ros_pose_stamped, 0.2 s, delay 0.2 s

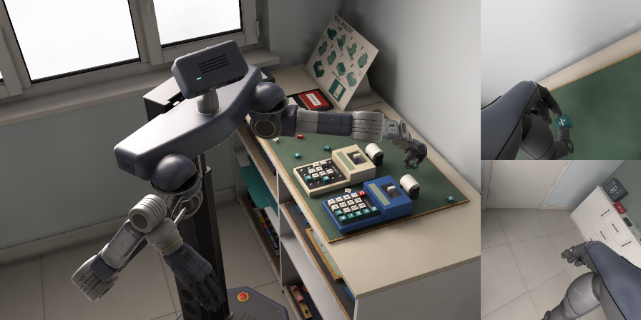R 276 -364 320, 1 0 -100, 100 1 1, 96, tips 15 -12 123, 21 106 124, 4 106 125, -13 107 122, -28 104 102. L 406 661 50, 0 -1 -100, -33 -94 0, 8, tips 18 -30 107, 18 -61 108, 7 -44 69, -10 -40 61, -22 -40 56. Base. Camera 940 -962 1406, -50 60 -62, 80 60 -7
right_pose: {position: {x: 0.2764, y: -0.3636, z: 0.3202}, orientation: {x: 0.705, y: 0.709, z: 0.002, w: 0.002}}
right_gripper: {position: 0.0960}
right_thumb: {thumb_x: 0.0149, thumb_y: -0.0120, thumb_z: 0.1231}
right_index: {index_x: 0.0211, index_y: 0.1057, index_z: 0.1242}
right_middle: {middle_x: 0.0039, middle_y: 0.1063, middle_z: 0.1253}
right_ring: {ring_x: -0.0125, ring_y: 0.1067, ring_z: 0.1216}
right_little: {little_x: -0.0281, little_y: 0.1044, little_z: 0.1022}
left_pose: {position: {x: 0.4058, y: 0.6608, z: 0.0497}, orientation: {x: 0.986, y: -0.169, z: 0.002, w: 0.002}}
left_gripper: {position: 0.0077}
left_thumb: {thumb_x: 0.0180, thumb_y: -0.0298, thumb_z: 0.1073}
left_index: {index_x: 0.0178, index_y: -0.0612, index_z: 0.1085}
left_middle: {middle_x: 0.0066, middle_y: -0.0439, middle_z: 0.0687}
left_ring: {ring_x: -0.0097, ring_y: -0.0401, ring_z: 0.0612}
left_little: {little_x: -0.0215, little_y: -0.0398, little_z: 0.0556}
base: {forward: 0.0000, left: 0.0000, turn_left: 0.000}

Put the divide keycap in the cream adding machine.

right_pose: {position: {x: 0.2763, y: -0.3646, z: 0.3195}, orientation: {x: 0.705, y: 0.709, z: 0.002, w: 0.002}}
left_pose: {position: {x: 0.3388, y: 0.5967, z: 0.0884}, orientation: {x: 1.000, y: 0.029, z: 0.003, w: 0.000}}
left_gripper: {position: 0.0000}
left_thumb: {thumb_x: 0.0180, thumb_y: -0.0388, thumb_z: 0.1023}
left_index: {index_x: 0.0194, index_y: -0.0501, index_z: 0.1027}
left_middle: {middle_x: 0.0066, middle_y: -0.0439, middle_z: 0.0645}
left_ring: {ring_x: -0.0105, ring_y: -0.0418, ring_z: 0.0579}
left_little: {little_x: -0.0214, little_y: -0.0414, little_z: 0.0525}
